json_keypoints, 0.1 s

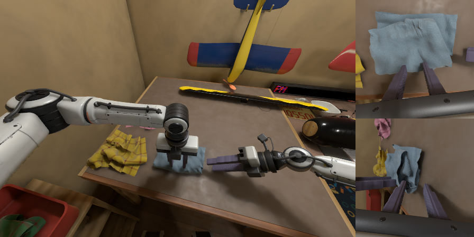R 360 -144 821, 18 80 -58, -13 -56 -82, 44. L 362 0 831, 0 -2 -100, -12 -99 2, 40. Base. Head 0 45. Camera 151 0 1300, 71 0 -71, 0 -100 0
{"right": {"points": [338.5, -239.3, 890.2, 364.3, -125.6, 847.2, 356.0, -161.5, 794.9]}, "left": {"points": [362.0, 1.8, 950.9, 357.9, -29.9, 831.4, 365.2, 29.8, 830.4]}, "base": [0.0, 0.0, 0.000], "head": [0.002, 0.786]}

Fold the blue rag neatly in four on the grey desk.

{"right": {"points": [340.5, -228.2, 893.2, 366.2, -114.6, 850.2, 358.0, -150.5, 798.0]}, "left": {"points": [361.0, 5.6, 945.9, 356.9, -25.0, 826.1, 364.2, 34.7, 825.7]}, "base": [0.0, 0.1, 0.000], "head": [0.005, 0.785]}
